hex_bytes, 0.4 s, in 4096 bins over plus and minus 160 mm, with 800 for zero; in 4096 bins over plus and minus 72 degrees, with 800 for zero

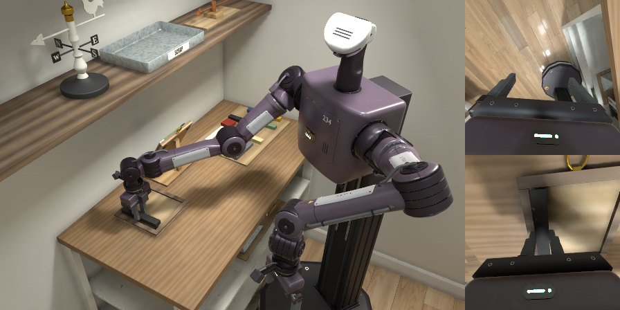R -341 1107 1114, 3 100 -1, 50 0 86, 26. L 134 978 675, 0 100 0, -45 0 90, 110. Base. Camera 1152, 0 60 80, 100 0 0

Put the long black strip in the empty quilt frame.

82A7F9826800800800DA1804801801800800800000800800800
